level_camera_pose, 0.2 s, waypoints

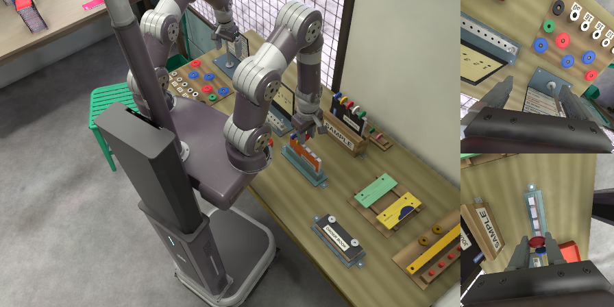R 146 1059 811, 1 100 0, -82 1 -57, 32. L -121 1052 1288, 0 100 0, -80 0 61, 94. Base. Camera 1239, -9 81 58, 99 11 0
R536765453501600500418501443032 L470763572500600500420500561094 B500500500

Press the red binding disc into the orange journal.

R536765453501600500418501443000
